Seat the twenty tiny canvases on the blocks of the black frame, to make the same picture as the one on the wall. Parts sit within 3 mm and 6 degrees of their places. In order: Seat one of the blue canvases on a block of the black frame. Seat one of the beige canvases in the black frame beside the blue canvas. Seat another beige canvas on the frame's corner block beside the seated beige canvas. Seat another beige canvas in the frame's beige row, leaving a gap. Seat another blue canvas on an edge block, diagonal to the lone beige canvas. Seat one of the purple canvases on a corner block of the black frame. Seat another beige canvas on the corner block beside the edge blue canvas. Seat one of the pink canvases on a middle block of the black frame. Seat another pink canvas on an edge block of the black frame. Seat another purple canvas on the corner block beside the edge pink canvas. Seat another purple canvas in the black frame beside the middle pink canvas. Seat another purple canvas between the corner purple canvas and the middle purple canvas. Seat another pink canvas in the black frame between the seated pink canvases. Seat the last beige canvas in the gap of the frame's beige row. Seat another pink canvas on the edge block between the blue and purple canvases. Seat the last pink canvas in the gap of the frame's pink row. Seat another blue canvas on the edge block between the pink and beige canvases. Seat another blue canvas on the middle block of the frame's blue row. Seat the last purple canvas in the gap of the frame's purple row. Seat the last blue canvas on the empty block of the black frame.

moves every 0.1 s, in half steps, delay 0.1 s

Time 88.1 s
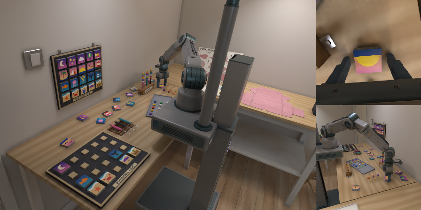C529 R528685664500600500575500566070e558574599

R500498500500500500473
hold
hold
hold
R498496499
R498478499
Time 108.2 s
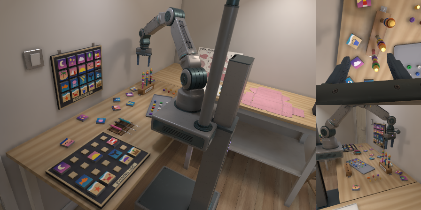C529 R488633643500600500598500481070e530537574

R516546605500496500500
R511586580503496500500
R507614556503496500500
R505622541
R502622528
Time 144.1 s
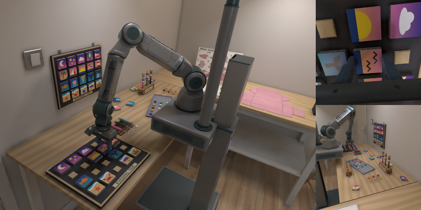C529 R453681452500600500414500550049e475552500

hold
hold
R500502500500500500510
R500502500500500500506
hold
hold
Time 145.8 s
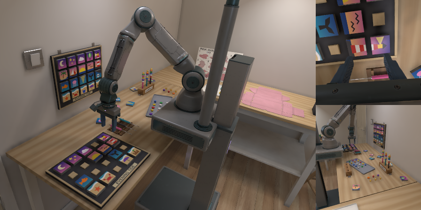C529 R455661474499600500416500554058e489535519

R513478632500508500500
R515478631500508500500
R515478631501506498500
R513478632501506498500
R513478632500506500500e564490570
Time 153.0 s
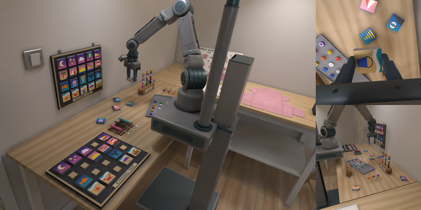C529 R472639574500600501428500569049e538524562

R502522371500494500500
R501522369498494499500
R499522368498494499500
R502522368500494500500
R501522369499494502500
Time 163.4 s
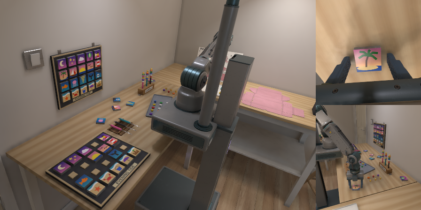C529 R588684634500600500431500573070e607559578

hold
hold
hold
R500498500500500500473
hold
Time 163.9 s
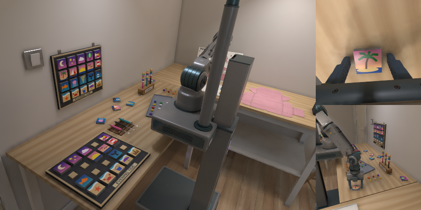C529 R588685634500600500431500573069e607559579

hold
hold
R501488498
R501466498
R493438496
R481414492500502500500
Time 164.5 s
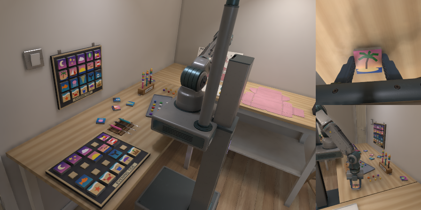C529 R588682633500600500431500573049e607557578

R453416478500508500500
R417444461499514502500
R389474448499518502500
R380492440500518500500
R380498434500518500500e422462505
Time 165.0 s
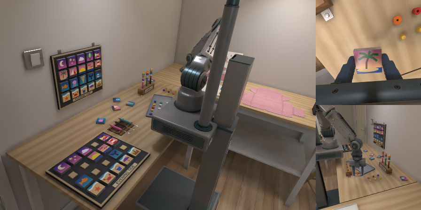C529 R573666626500600500438500579049e597542572

R382500431500518500500e422468505
R387500430499518502500e416470502
R388500425499520502500e409470499
R389500421499518502500e405474495
R391500418500518500500e403476491
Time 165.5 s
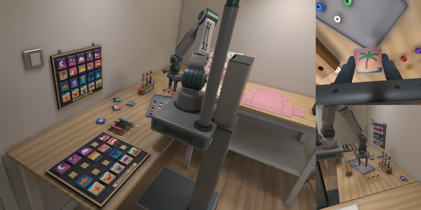C529 R542665608500600500452500588049e575533573

R394500418500518500500e401478487
R397500415499518502500
R399498412499516502500
R402500409500516500500
R402500406500516500500
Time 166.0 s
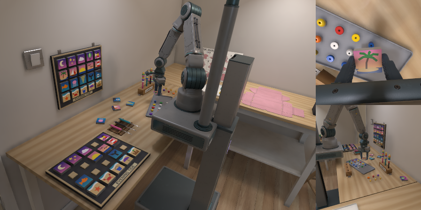C529 R515665587500600500466500594049e549527569

R404500403499516502500
R408500401499516502500
R411500398500516500500
R412500396498516499500
R415500393499516502500
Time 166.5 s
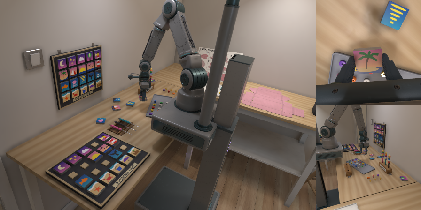C529 R491665562500600500481500598049e523525556

R419500392499516502500
R423498390500516500500e438508437
R424500388500516500500
R428500387499516502500
R431500384499516502500
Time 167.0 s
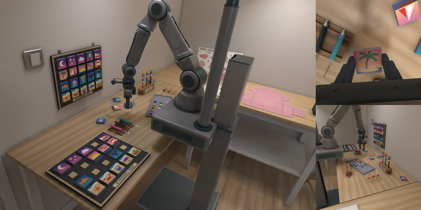C529 R470665534500600500495500600049e505526539

R435500382500516500500
R438500382500516500500
R441498381499516502500
R445498380499516502500
R448500377499516502500
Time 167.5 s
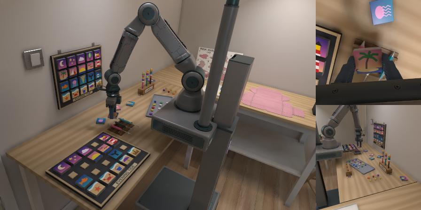C529 R453665503500600500510500600049e493530520

R450500373500516500500e469530432
R453500373500516500500e472532434
R457500374499516502500e476532430
R461500373499516502500e480532422
R465500371499516502500
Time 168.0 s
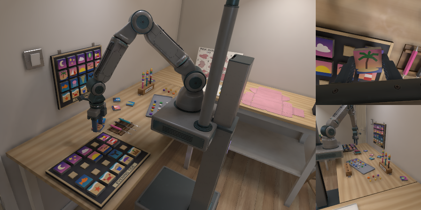C529 R440665470500600500525500597049e485538501

R468500371499516502500
R474498370499516502500
R477498370500516500500
R481500371500518500500
R486502378499516502500
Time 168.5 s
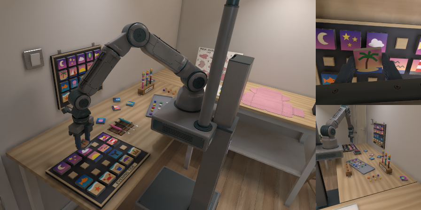C529 R432665437500600500539500592049e482548480

R490506394499514502500
R492510420499510502500
R496512446500508500500
R499508467
R500504484499502502500
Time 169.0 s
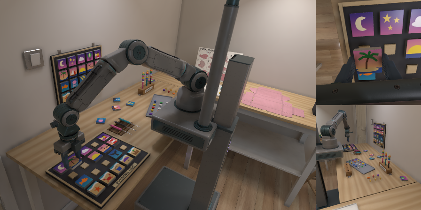C529 R429667412500600500549500587049e482561464

R501502493
hold
R500500500
hold
hold
R499520504
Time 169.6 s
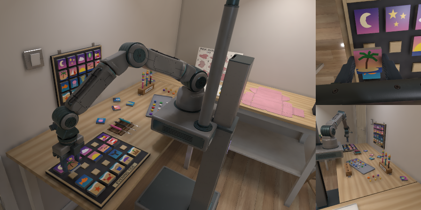C529 R429668409499600500550500587049e482562462

R496542507
R496552507
R497544503
R502534501
R500524500
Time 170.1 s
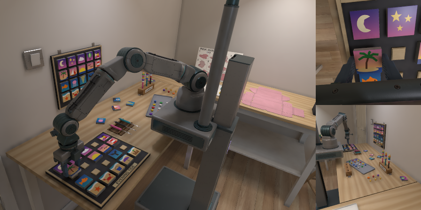C529 R428677411500600500550500587049e480568461

R502518501
R502514501
hold
hold
hold
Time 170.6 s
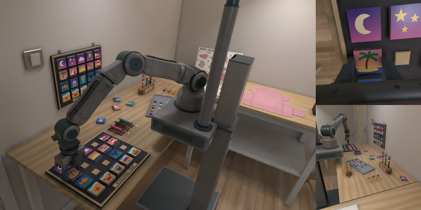C529 R429682411499600500550501587049e480571460

R500500500501500498510
R500500500501500498506
hold
hold
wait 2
R500478503
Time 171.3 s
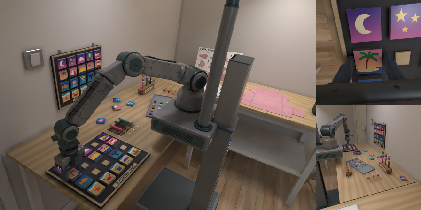C529 R429682410500600500550500587055e480571460

R500454506e503468518
R503428518499502502500
R506420539500504500515
R510438574500510500500
R516470608498514499500
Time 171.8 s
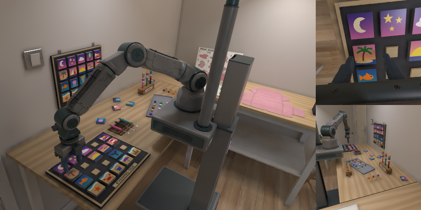C529 R429669414500600500551500586055e481561465

R516492626498516499500
R517498628501516498500
R517500625501516498500
R517500625500516500500
R517500628500516500500
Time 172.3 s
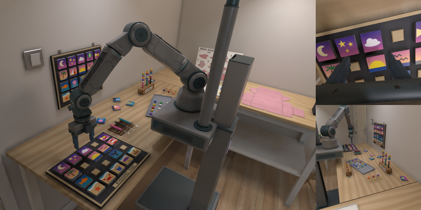C529 R433665445500600500562500578070e484545482

R519500626501516498500
R517500625501516498500
R516500626500516500500
R517500628500516500500e510478574
R519500626500516500500
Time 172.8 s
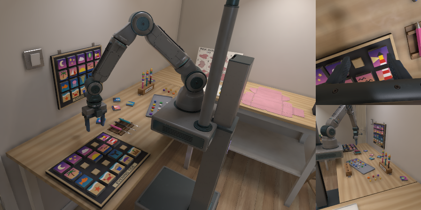C529 R438665478500600500573500568070e487536499

R519500626501516498500
R517500625501516498500
R516500626500516500500
R517500628500516500500
R519500626500516500500
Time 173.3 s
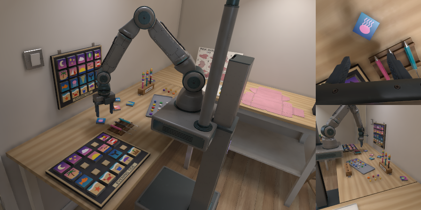C529 R443665510500600500582500557070e490533518

R517498625500516500500
R516498626500516500500
R517502625501516498500
R518516615501516498500e513518569
R514532601500514500500
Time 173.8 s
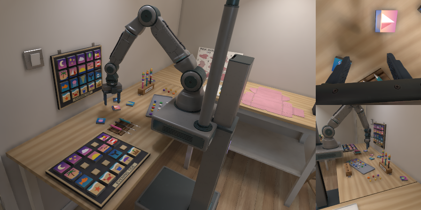C529 R447665543500600499590500545070e495533535

R510550569
R504558535502504501500
R501546508
R499528502
R500512500
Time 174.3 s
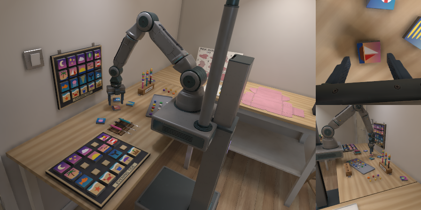C529 R450677558500600500592500538070e493542547

hold
hold
hold
R502516504
R503532505
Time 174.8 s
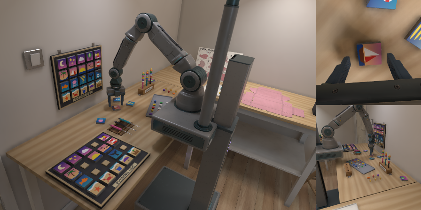C529 R450678558500600500592500538070e492543547

R502534504
R502522501
R500510500
hold
hold
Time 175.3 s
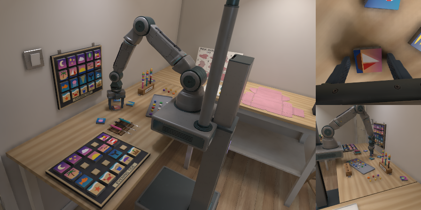C529 R450684559500600500592500538070e489547548

hold
R502498501500500500473
hold
R500500500
hold
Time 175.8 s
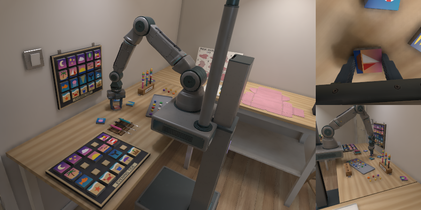C529 R450684559500600500592500538049e489547548

R500488500
R500466500
R499438492500498500500
R498414477500490500500
R496418446500476500500
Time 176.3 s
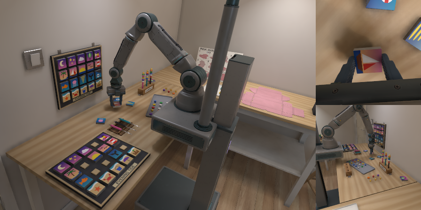C529 R450676558500600500592500539049e492543546

R493444407498456499500
R489474377498444499500
R487492368501438498500
R488498366500436500500
R488500366500436500500e482500450
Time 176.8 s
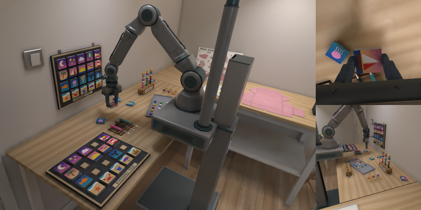C529 R447665531500600500566500575049e495532534

R489500367500436500500
R489500365500438500500
R488500363500438500500
R489500365498438499500
R489500367498436499500
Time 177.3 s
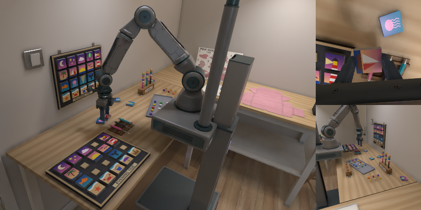C529 R444665496500600500515499599049e490534519

R487500368499436502500
R488500366499438502500
R488500366500438500500
R488500366500438500500
R488500366499436502500e472544447
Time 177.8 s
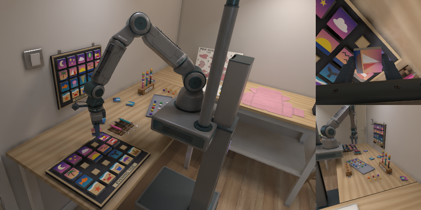C529 R441665462501600500459500591049e483540505

R490500370499438502500e473548448
R490502379500442500500e476552445
R492506396500450500500e480550446
R493510418499462502500e485542456
R494510445499474502500
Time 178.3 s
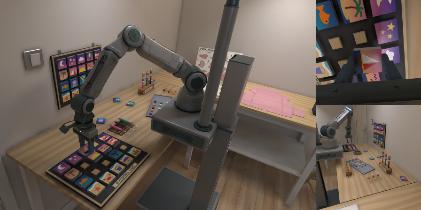C529 R438666431501600500419500559049e477553490

R497508466500484500500
R499504483500492500500
hold
R500498500
hold
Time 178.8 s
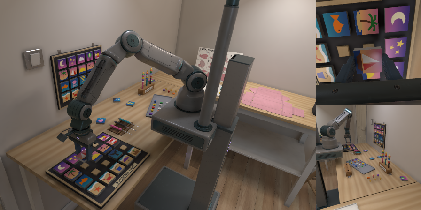C529 R438668424500600500413500550049e475558485

hold
R497522500500498500500
R496544499
R497554497
R498544499
R502532501
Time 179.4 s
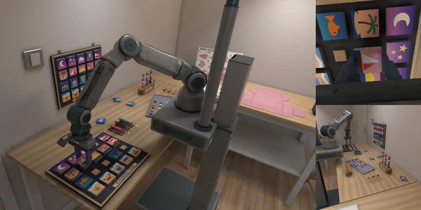C529 R437675424501600500413500549049e473562483

R500524500
R500518500
R500514500
R502510501
R500506500
